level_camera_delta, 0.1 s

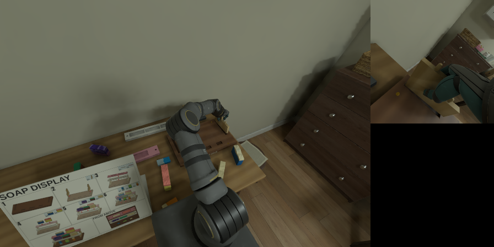R 218 682 648, -3 99 12, 89 -2 45, 7, tips 14 29 104, 19 49 104, 6 49 104. Base. Camera 735, 0 74 67, 100 0 0

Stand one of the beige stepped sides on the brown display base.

R499504502500500500493t502517493i499492497m499493497 B500500500
